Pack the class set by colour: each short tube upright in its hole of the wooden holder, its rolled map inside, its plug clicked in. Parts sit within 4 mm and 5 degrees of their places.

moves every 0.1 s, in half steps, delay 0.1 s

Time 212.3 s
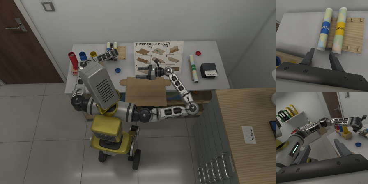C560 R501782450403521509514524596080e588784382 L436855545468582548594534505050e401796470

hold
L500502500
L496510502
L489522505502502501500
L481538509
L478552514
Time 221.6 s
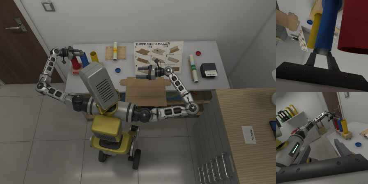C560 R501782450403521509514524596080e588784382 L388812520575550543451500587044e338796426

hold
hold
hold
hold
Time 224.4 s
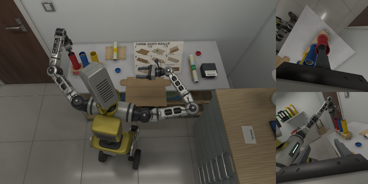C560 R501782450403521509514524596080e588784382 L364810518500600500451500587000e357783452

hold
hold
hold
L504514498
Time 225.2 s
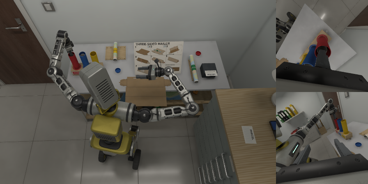C560 R501782450403521509514524596080e588784382 L365817517500600500451500587000e355787450

L499530502
L500518500
L500506500500498500510
L500500500
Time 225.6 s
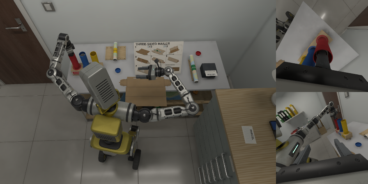C560 R501782450403521509514524596080e588784382 L365822518500600500451500587000e354788449

hold
hold
L500498500
L500496500
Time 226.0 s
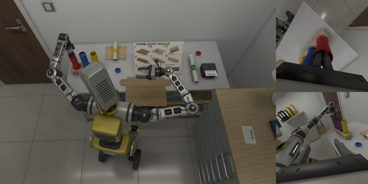C560 R501782450403521509514524596080e588784382 L364822518500600500450500587007e354788449

L500492500
L498494503
L497498505
L498504503
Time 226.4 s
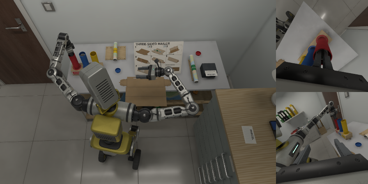C560 R501782450403521509514524596080e588784382 L364821518500600500450500587007e355788450

L500506500
hold
L500502500
L500502500500500500495
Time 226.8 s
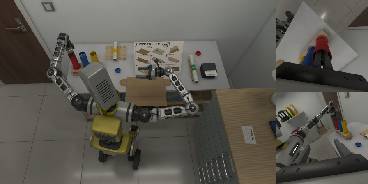C560 R501782450403521509514524596080e588784382 L364822518500600500450500587007e355788450

hold
hold
hold
L500498500
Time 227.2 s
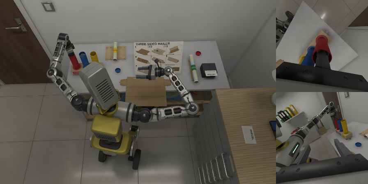C560 R501782450403521509514524596080e588784382 L364822518500600500450500587000e354788450

L500492500
L500484500
L500472500
L500460500
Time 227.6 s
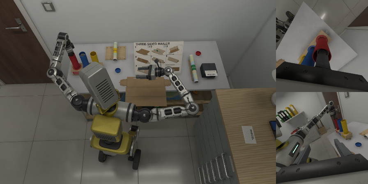C560 R501782450403521509514524596080e588784382 L364818518500600500450500587000e355787450

L502458501
L500462500
L500478500
L500492500
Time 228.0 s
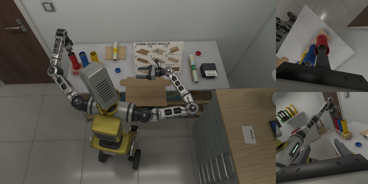C560 R501782450403521509514524596080e588784382 L364811518500600500450500587000e357784452

hold
hold
hold
hold
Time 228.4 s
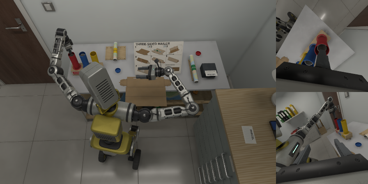C560 R501782450403521509514524596080e588784382 L364810518500600500450500587000e357783452

hold
hold
hold
hold
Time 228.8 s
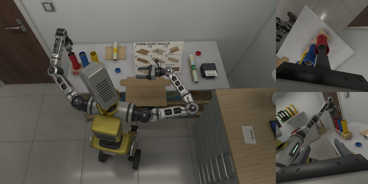C560 R501782450403521509514524596080e588784382 L364811518500600500450500587000e357783452

L500488500
L502472501500502500507
L510450503502508501500e515462506
L518434506502512504508e524442505
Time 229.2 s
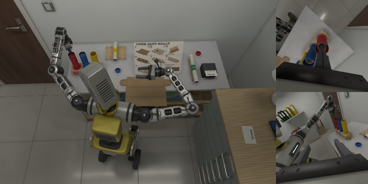C560 R501782450403521509514524596080e588784382 L365805519500600500453500588004e359779453

L530436509503520507500e533448512
L542452513504530508505e532464513
L547476516506534509500e523480512
L547492516506534509503
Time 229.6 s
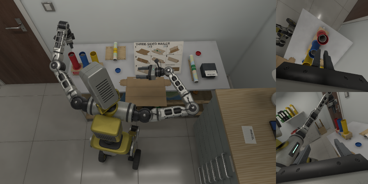C560 R501782450403521509514524596080e588784382 L373794521494600504472494596011e366771455

L547502516505534511500
L548510515505534511504
L550514516506534509500
L547516516504534508503
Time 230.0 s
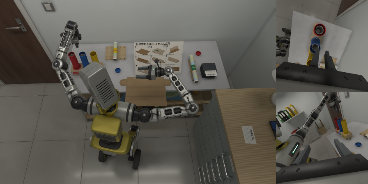C560 R501782450403521509514524596080e588784382 L384795525488599510498489599018e369771457

L547516516504534508500
L550518516506534509504
L550518516506534509500
L549516518506534509504
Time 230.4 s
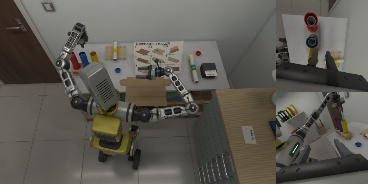C560 R501782450403521509514524596080e588784382 L395799528485597518525486596025e372773460

L549516518506534509500
L550518516506534509503e517500510
L550516516504534508500e519498508
L550514516504534508504
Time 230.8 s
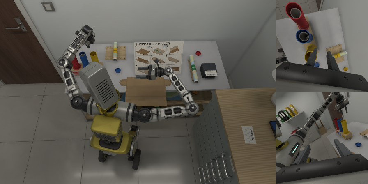C560 R501782450403521509514524596080e588784382 L406803532484595526551485585032e376774462

L550518516506534509500
L550518516506534509503
L550518516506534509500
L550518516506534509504
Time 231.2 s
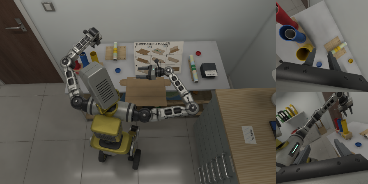C560 R501782450403521509514524596080e588784382 L417807536485593534572487568039e381775464

L550520516505534511500
L552524517506534509504
L552530517506534509500
L550536516506534509503
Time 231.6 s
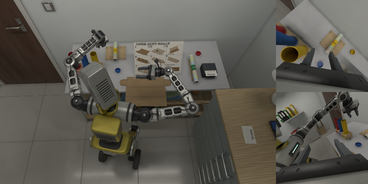C560 R501782450403521509514524596080e588784382 L429812540488590541588491546047e386778466

L550544516504534508500e521514508
L550554516504534508504
L550570516506532509500
L548584515506530509500
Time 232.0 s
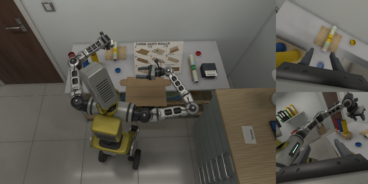C560 R501782450403521509514524596080e588784382 L440825543493588547598496521054e391783468

L539592511505526506500
L529594508502520504500e512542504
L517592504500512503500e512536504
L510582503502506501503
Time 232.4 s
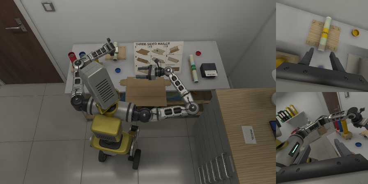C560 R501782450403521509514524596080e588784382 L447845545497587550600500506054e395792470

L504558501
L500532500
L500516500
hold
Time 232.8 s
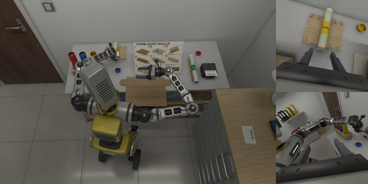C560 R501782450403521509514523596080e588785382 L448855545498587550600500505057e396797470

hold
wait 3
L499510502
L498522506
L499542512
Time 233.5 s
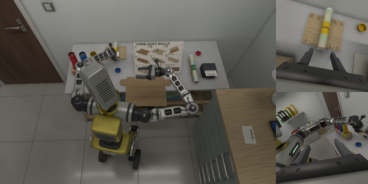C560 R501782450403521509514524596080e588785382 L447856546497587550600500505057e397798470

L500556514500502500500
L500554514
L499540512
L500528507
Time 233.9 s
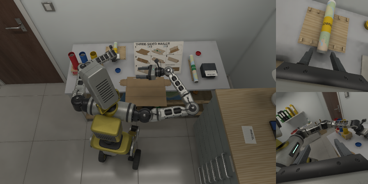C560 R501782450403521509514524596080e588785382 L447867549498587550600500504057e401805469

L499522504
L500512503
hold
hold
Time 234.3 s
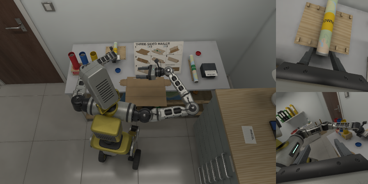C560 R501782450403521509514524596080e588785382 L447871550498587550600500504057e403806469

L499498502500500500475
hold
L500500500
hold
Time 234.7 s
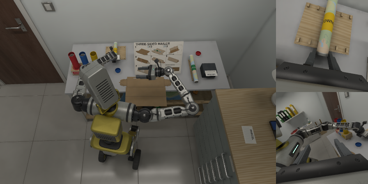C560 R501782450403521509514524596080e588785382 L447871550498587550600500504035e403806469

hold
hold
L500486500
L498470499
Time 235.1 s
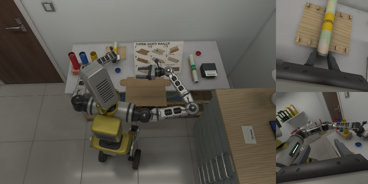C560 R501782450403521509514524596080e588785382 L447870550498587550600500504034e402806469

L495444497498496496500e482466504
L493424493494490491500e474456501
L485418487487484484500e468462500
L481426482483480478500e464466499
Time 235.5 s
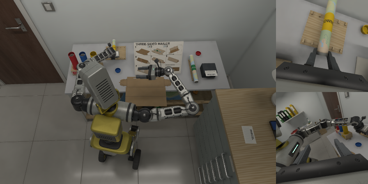C560 R501782450403521509514524596080e588784382 L445855548501589545599493512034e397798470

L477430481482478477500
L478432479482476477500
L480432480483476476500
L480438480483478476500
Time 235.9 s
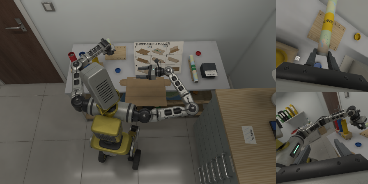C560 R501782450403521509514523596080e588785383 L440840543511594534593478531034e389792469

L478436482482478477500
L478434482482476477500
L480434480482476477500
L480436480483478476500e476474493
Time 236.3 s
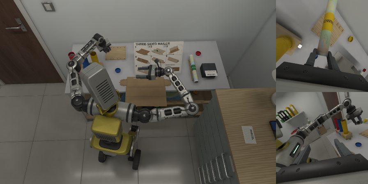C560 R501782450403521509514524596080e588785383 L436825539523594524580468550034e384788467

L481436482483478476500
L480434483482476477500
L478436482482476477500
L481432482483478476500
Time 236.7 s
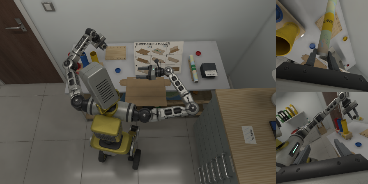C560 R501782450403521509514524596080e588784382 L431810535537592516563463568034e380783465

L480432483483478476500
L480432483482478477500
L480432483482478477500
L480434483483476476500
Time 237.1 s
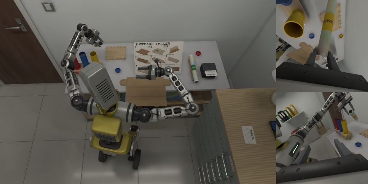C560 R501782450403521509514524596080e588784382 L427795531551585511543463583034e377779463

L480432483483476476500
L479432485482478477500e488478486
L479432485482478477500e486474485
L479432485482476477500
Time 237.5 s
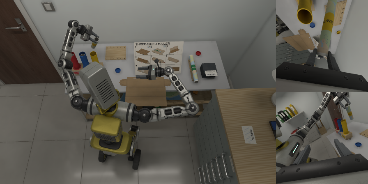C560 R501782450403521509514524596080e588784382 L422780527564576511521470593034e374774461

L479432485483476476500
L480432486483478476500
L479432485482478477500
L479434485482478477500
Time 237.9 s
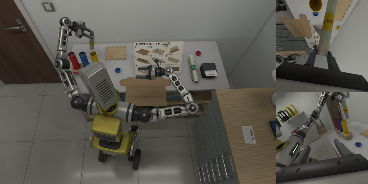C560 R501782450403521509514524596080e588784382 L417764524575565513499482598034e371771458

L478440487485476477500
L479450488485478477500
L481476489485480480500
L485504490486484482500
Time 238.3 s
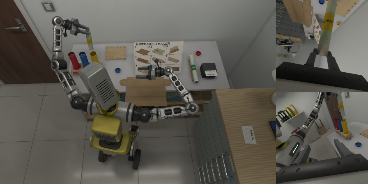C560 R501782450403521509514524596080e588784382 L413754521582554519480496598034e366771455

L489522495491490489500
L497526498
L500516500
L500506500
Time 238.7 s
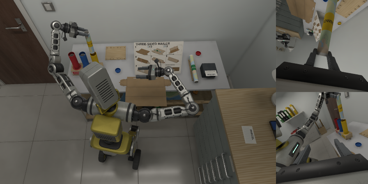C560 R501782450403521509514524596080e588784382 L411759520584550521475501597034e360776453

hold
hold
L502510501
L500522503
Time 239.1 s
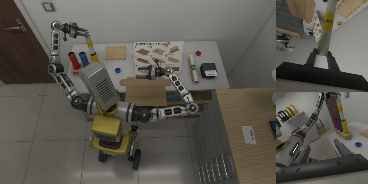C560 R501782450403521509514524596080e588784382 L411760520584550521475500597034e360777453

L499532502
L500540500
L500548500e477526484
L500556500e476526483
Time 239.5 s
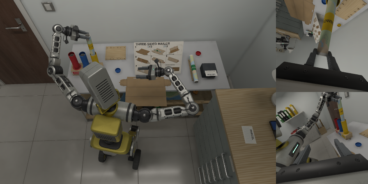C560 R501782450403521509514524596080e588784382 L411768521584550521475500597034e356782451

L500572500e473536479
L500586500e471540475
L499594502
L500596500
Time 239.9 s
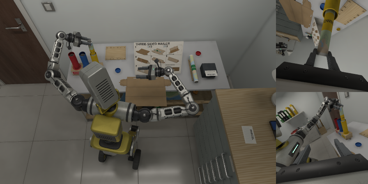C560 R501782450403521509514524596080e588784382 L411786521584550521475500597034e350790446

L500594500
L498588499
L498572499
L500552500
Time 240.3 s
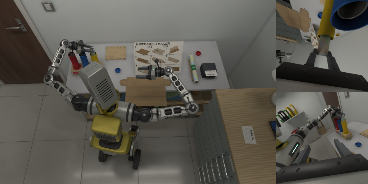C560 R501782450403521509514524596080e588784382 L411806521584550521475500597034e347797442

L500536500
L500524500
L500512500
hold
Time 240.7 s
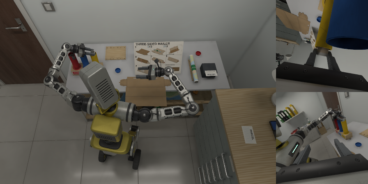C560 R501782450403521509514524596080e588784382 L411812521584550521475500597034e347799441

hold
hold
L500500500500500500510
hold
hold
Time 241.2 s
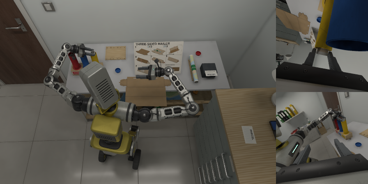C560 R501782450403521509514524596080e588784382 L411812521584550521475500597044e347799441

hold
hold
hold
hold
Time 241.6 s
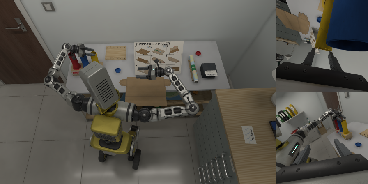C560 R501782450403521509514524596080e588784382 L411812521584550521475500597044e347799441

hold
hold
hold
hold
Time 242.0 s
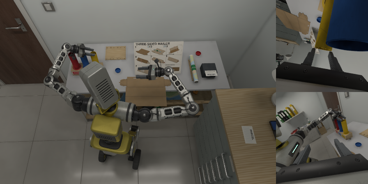C560 R501782450403521509514524596080e588784382 L411812521584550521475500597044e347799441

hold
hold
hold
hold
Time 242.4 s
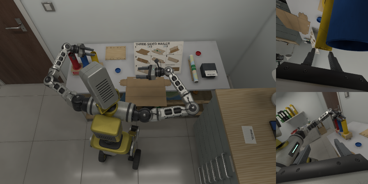C560 R501782450403521509514524596080e588784382 L411812521584550521475500597044e347799441

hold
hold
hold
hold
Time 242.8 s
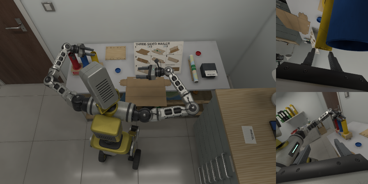C560 R501782450403521509514524596080e588784382 L411812521584550521475500597044e347799441

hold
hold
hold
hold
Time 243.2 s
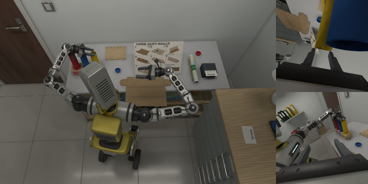C560 R501782450403521509514524596080e588784382 L411812521584550521475500597044e347799441

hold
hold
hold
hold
